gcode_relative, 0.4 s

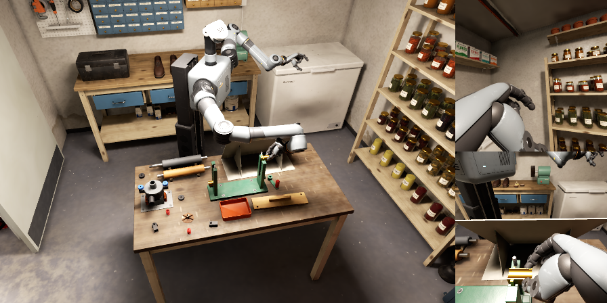R 482 -296 229, -50 -24 -83, -23 96 -14, 3, tips 17 35 123, 25 63 124, 6 45 63, -14 43 56. L 517 532 380, 80 18 -58, -25 -77 -58, 40, tips 17 -8 123, 27 -85 125, 6 -44 75, -13 -40 67. Base. Camera 636 -1461 1288, -23 71 -66, 95 32 1

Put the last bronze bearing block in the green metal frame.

T1 G91 G1 X-0.1 Y-0.5 Z-39.3 A0.0 B0.0 C0.0 S0.0
T2 G91 G1 X0.0 Y0.0 Z0.0 A0.0 B0.0 C0.0 S40.8
